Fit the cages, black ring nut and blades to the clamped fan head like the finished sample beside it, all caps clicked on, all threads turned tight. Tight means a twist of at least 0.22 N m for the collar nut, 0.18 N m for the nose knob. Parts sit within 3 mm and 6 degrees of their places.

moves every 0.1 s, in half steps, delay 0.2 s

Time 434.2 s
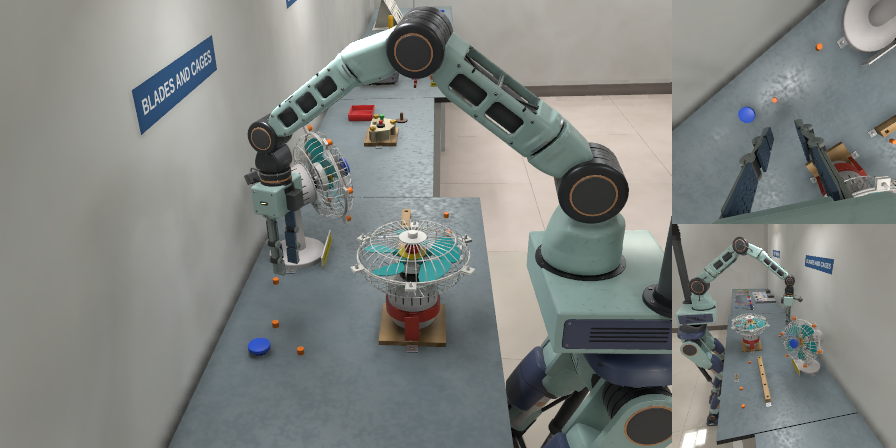C528 R459679544501600500545500589040e524564513

R470584504502480503500
R480554502502486503500
R492522502
hold
hold
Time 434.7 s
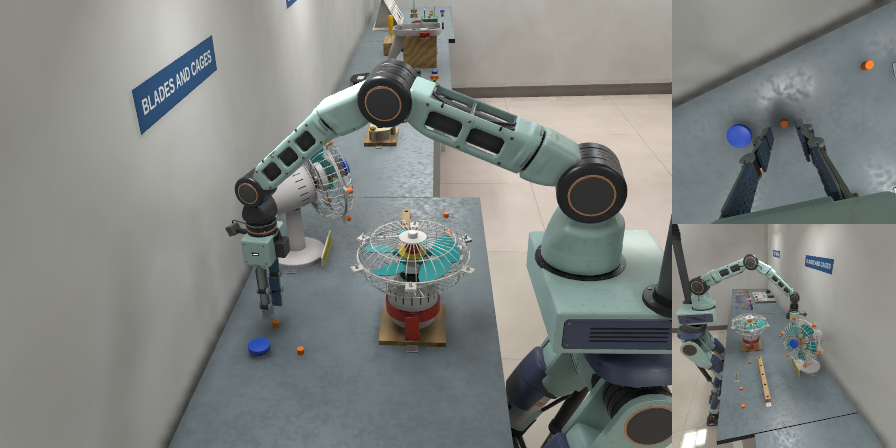C528 R451701544500600500528500596040e516580517

hold
R498516501
R498532501
R500538500
R500532500500500500460
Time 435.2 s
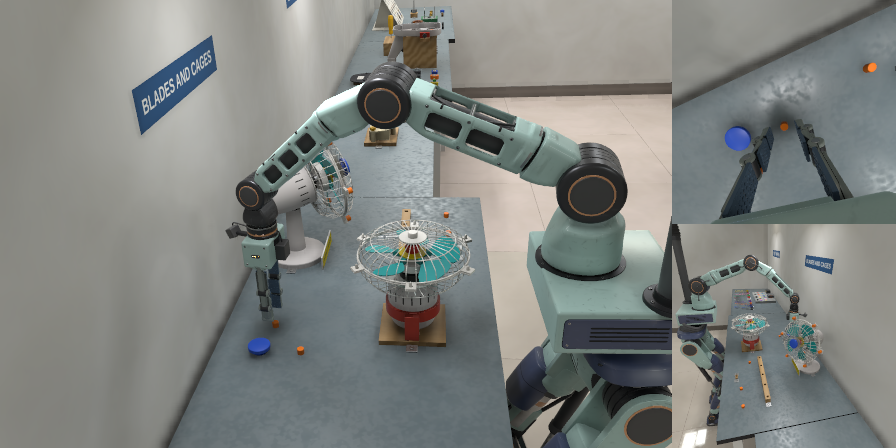C528 R451704545500600500528500596040e516582518

R502520499
hold
hold
hold
hold
